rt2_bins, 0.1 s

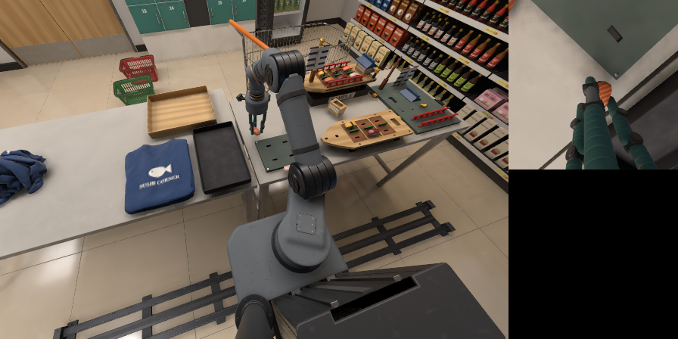R 639 -62 41, 1 0 -100, -100 7 -1, 39. Base. Camera 6 148 728, 50 -16 -85, -30 -95 0

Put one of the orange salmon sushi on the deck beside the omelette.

0 128 128 128 128 128 128 188 128 128 128
